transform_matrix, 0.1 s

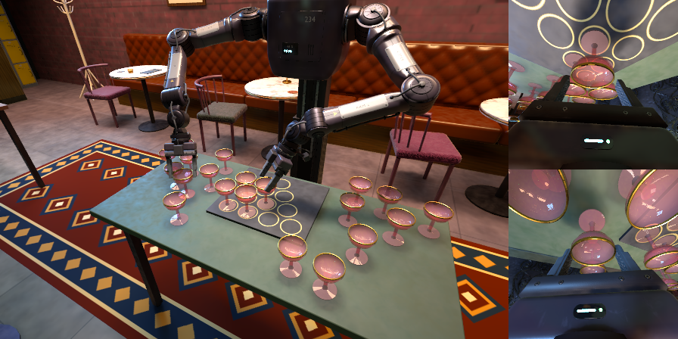R 527 -296 859, 35 21 -91, -51 86 0, 79. L 427 5 861, 33 -42 -85, 79 62 0, 88. Base. Camera 1124 351 1399, -74 -41 -53, -48 88 -2
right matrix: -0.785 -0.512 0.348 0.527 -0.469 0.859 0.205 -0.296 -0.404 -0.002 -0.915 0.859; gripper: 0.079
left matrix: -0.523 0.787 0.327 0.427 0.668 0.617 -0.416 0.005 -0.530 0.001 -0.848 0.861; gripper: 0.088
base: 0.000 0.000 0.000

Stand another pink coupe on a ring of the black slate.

right matrix: -0.773 -0.535 0.342 0.525 -0.489 0.845 0.216 -0.282 -0.404 -0.001 -0.915 0.904; gripper: 0.069
left matrix: -0.528 0.783 0.329 0.434 0.665 0.622 -0.413 0.014 -0.528 0.001 -0.849 0.881; gripper: 0.097
